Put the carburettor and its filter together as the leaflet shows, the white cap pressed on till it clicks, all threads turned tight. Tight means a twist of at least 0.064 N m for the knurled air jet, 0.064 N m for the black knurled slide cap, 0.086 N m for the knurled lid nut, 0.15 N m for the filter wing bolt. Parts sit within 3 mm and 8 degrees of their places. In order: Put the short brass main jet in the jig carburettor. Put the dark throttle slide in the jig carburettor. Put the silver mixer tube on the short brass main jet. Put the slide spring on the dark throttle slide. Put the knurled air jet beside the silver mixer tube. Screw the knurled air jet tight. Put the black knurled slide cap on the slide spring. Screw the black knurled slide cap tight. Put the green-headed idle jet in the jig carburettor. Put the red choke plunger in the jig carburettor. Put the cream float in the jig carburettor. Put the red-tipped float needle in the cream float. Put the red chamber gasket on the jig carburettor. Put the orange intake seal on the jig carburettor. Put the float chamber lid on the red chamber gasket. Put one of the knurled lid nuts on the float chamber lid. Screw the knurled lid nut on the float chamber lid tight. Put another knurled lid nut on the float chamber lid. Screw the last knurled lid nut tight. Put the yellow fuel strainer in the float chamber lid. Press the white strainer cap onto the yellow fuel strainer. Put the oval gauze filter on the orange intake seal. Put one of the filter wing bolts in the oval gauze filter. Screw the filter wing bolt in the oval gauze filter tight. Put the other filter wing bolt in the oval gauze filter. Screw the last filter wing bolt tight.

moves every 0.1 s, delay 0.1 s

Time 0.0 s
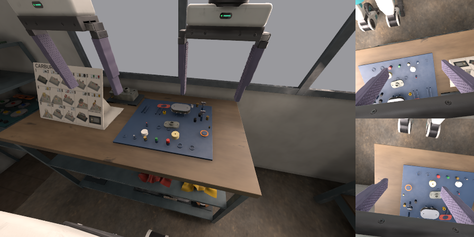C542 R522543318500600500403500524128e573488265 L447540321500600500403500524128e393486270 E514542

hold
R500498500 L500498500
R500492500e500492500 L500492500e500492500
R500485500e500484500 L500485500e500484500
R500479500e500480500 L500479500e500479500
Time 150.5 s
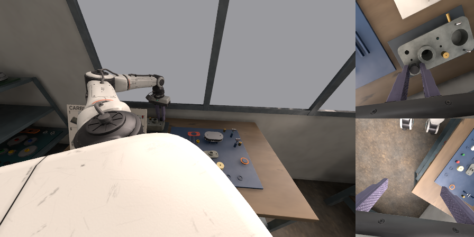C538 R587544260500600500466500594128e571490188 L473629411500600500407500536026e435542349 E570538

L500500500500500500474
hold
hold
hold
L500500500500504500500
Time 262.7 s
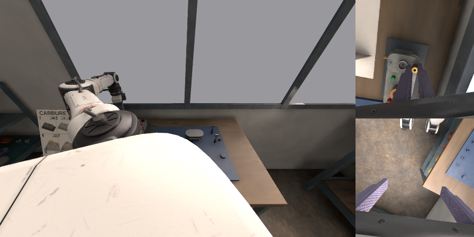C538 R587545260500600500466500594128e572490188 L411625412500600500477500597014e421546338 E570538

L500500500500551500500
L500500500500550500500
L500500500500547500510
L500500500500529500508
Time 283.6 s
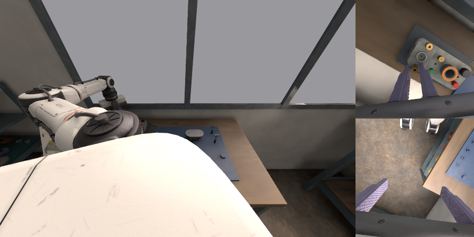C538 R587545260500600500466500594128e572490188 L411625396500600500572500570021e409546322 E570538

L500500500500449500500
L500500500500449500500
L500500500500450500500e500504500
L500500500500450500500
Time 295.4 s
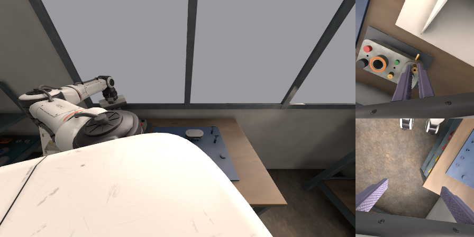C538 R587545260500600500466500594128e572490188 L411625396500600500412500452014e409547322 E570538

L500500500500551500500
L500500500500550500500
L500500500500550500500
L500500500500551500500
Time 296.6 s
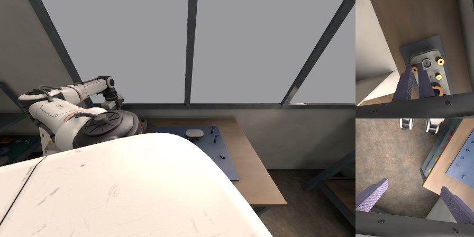C538 R587545260500600500466500594128e572490188 L411625397500600500528500596014e409547322 E570538

L500500500500550500500
L500500500500550500500
L500500500500547500510
L500500500500530500507
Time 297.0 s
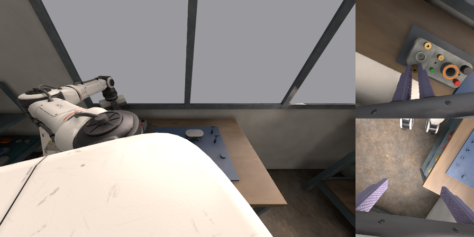C538 R587545260500600500466500594128e572490188 L411625397500600500587500549014e408546322 E570538

hold
hold
L500500500500496500500
L500500500500478500500
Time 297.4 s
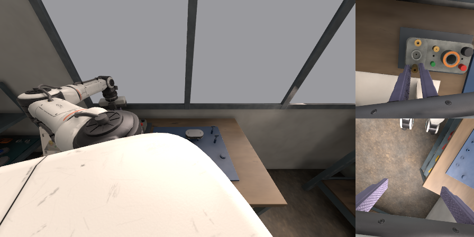C538 R587545260500600500466500594128e572490188 L411625397500600500597500525021e408546322 E570538

L500500500500459500500
L500500500500451500500
L500500500500449500500
L500500500500449500500
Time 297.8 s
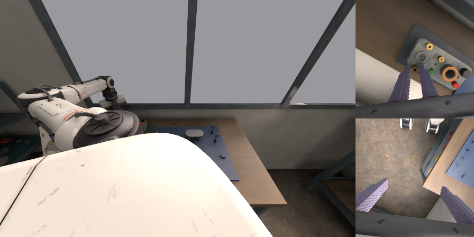C538 R587545260500600500466500594128e572490188 L411625397500600500572500570021e408546322 E570538

L501500500500449500500e500504499
L501500500500449500500
L500500500500449500500
L499500500500450500500
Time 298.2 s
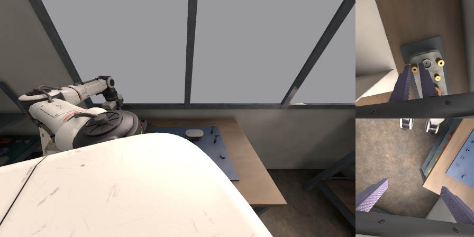C538 R587545260500600500466500594128e572490188 L411625397500600500501500600021e408547322 E570538

L499500500500450500500
L500500500500449500500
L500500500500449500500
L500500500500449500500
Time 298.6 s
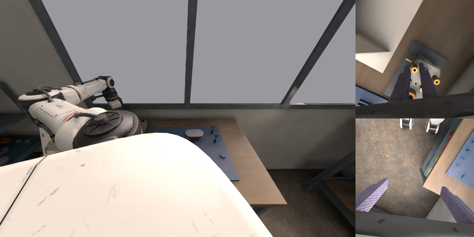C538 R587545260500600500466500594128e572490188 L411625397500600500431500572021e408547322 E570538

L500500500500449500500
L500500500500449500500
L500500500500449499500
L500500500500450499500
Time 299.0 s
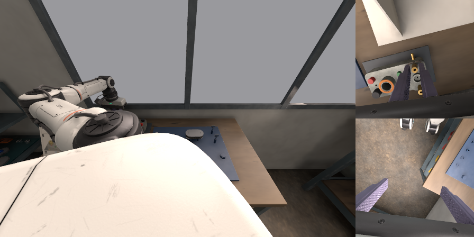C538 R587545260500600500466500594128e572490188 L411625397499600500400499502021e409547322 E570538

L500500500500450500500
L500500500500449500500
L500500500500449500500e500505499
L500500500500449500500
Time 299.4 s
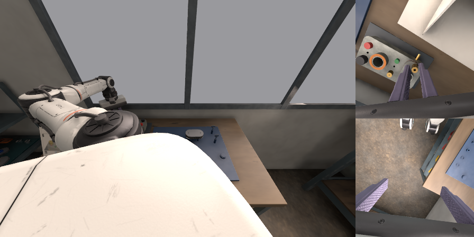C538 R587545260500600500466500594128e572490188 L411625397500600500428500431021e409546322 E570538

L500500500500449500500
L500500500500449500500
L500500500500449500500
L500501500500449500500
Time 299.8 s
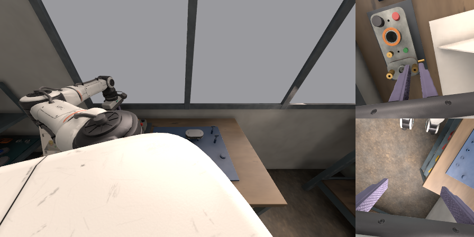C538 R587545260500600500466500594128e572490188 L411625397500600500498500400021e409548322 E570538

L500501500500450500500
L500500500500450500500
L500499500500453500500
L501500500500471500500
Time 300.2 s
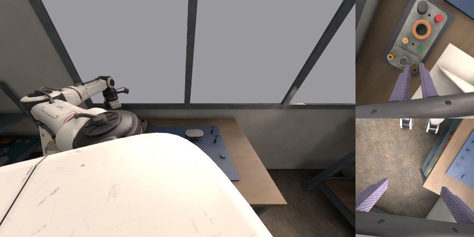C538 R587545260500600500466500594128e572490188 L411625397500600500569500427021e409548322 E570538

L500500500500490500500
L500500500
L500500500500500500479
hold
hold
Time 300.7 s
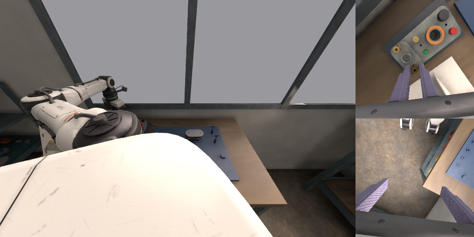C538 R587545260500600500466500594128e572490188 L411625397500600500585500448021e409548322 E570538

hold
hold
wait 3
L500500500500523500500
L500500500500546500500
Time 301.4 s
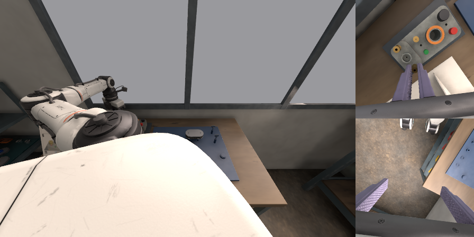C538 R587545260500600500466500594128e572490188 L411625397500600500585500448014e409548322 E570538

L500500500500553500500
L500500500500554500500
L500500500500554500500
L500500500500553499500
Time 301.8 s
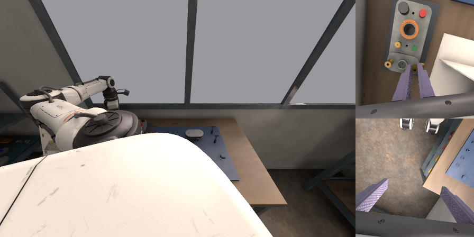C538 R587545260500600500466500594128e572490188 L411625397500600500525500403014e409547322 E570538

L500500500500553499500
L500500500500554500500
L500500500500554500500
L500500500500554500500
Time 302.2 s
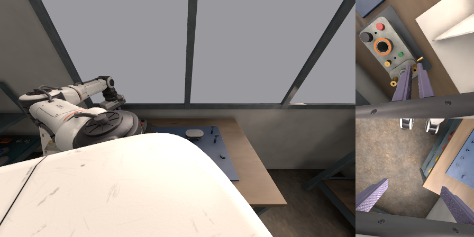C538 R587545260500600500466500594128e572490188 L411625396500600500446500416014e409547322 E570538

L500500500500554500500
L500500500500554500500
L500500500500553500500
L500500500500553500500
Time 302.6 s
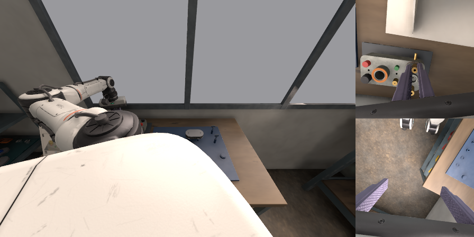C538 R587545260500600500466500594128e572490188 L411625396500600500402500483014e409546322 E570538

L500500500500554500500
L500500500500554500500e500502500
L500500500500554500500
L500500500500554500500
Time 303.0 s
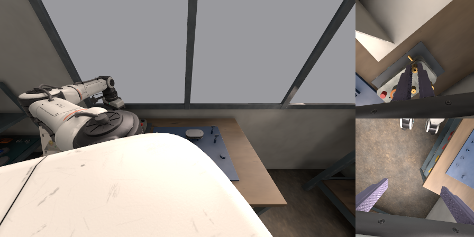C538 R587545260500600500466500594128e572490188 L411625396500600500420500560014e409546322 E570538

L500500500500554500500
L500500500500554500500
L500500500500553500500
L500500500500553500500
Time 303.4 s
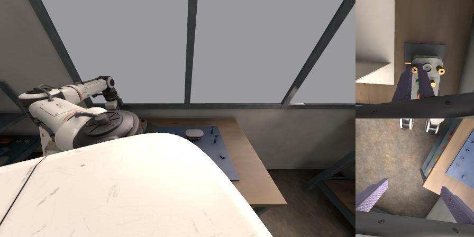C538 R587545260500600500466500594128e572490188 L411625396500600500491500600014e409546322 E570538

L500500500500554500500
L501500500500555500500
L500500500500555500500
L500500500500551500500
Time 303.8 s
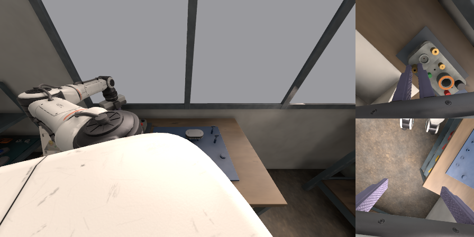C538 R587545260500600500466500594128e572490188 L411625397500600500566500575014e409546322 E570538

L500500500500531500500
L500500500500511500500
hold
hold
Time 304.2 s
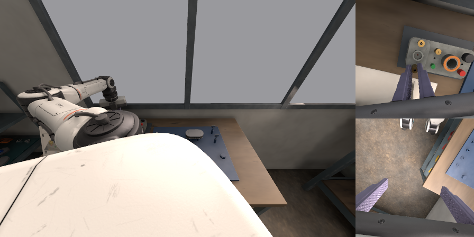C538 R587545260500600500466500594128e572490188 L411625397500600500594500535014e408546322 E570538

L500500500500506500500
L500500500500511500500
L500500500500508500500
hold
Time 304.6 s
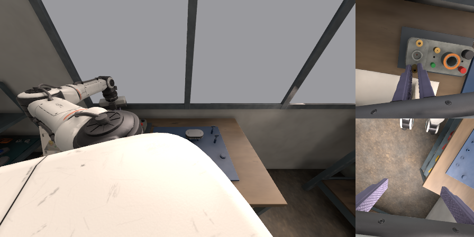C538 R587545260500600500466500594128e572490188 L411625397500600501596500527014e408546322 E570538

hold
L500500500499501500510
L500500500499501500506
L500500500500500500500
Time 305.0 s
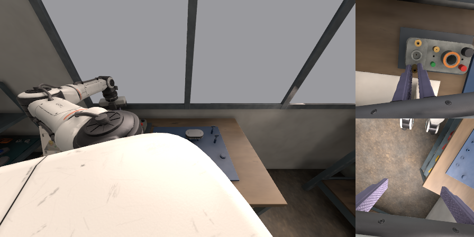C538 R587545260500600500466500594128e572490188 L411625397500600500597500525014e409546323 E570538

hold
hold
hold
hold
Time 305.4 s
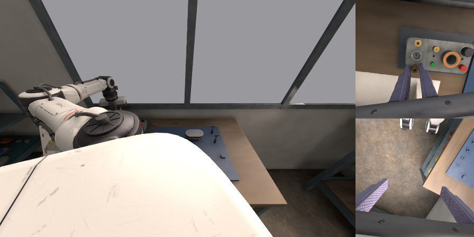C538 R587545260500600500466500594128e572490188 L411625397500600500597500525020e409546323 E570538

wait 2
L500494500
L503488499500499500500
L514486497500495500500
L527487494500490500509e497496495
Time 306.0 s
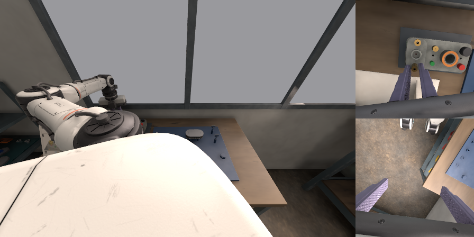C538 R587545260500600500466500594128e572490188 L411623396500600500597500525020e408544322 E570538

L539491492500486500500e498500496
L546496491500484500500
L550500490500483500500
L551503489499483499500
